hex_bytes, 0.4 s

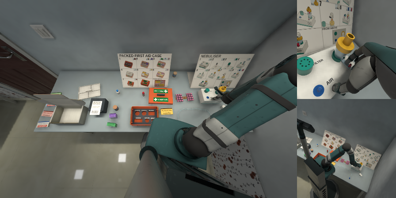R 553 722 336, -9 97 22, 92 0 39, 41, tips 16 8 124, 15 85 126, 6 44 75. Base. Camera 822, 0 92 40, 100 0 0

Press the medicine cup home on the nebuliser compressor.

7FF7E982E80080080091E800800800800800800800800800800800800
